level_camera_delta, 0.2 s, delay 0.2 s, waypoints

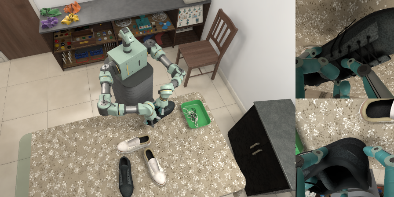R 11 1321 626, 12 98 16, -95 7 29, 88, tips 0 -46 146, 42 25 147, -53 29 146. L 68 1296 684, -18 98 -12, 75 22 63, 9, tips 0 0 146, 16 -10 109, -17 -9 108. Base. Camera 1564, -1 85 52, 100 1 0

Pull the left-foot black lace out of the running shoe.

R500499500500501498486t499524494i473488495m537476491 L491499492489500513502t500499500i500500500m500500500 B500499500
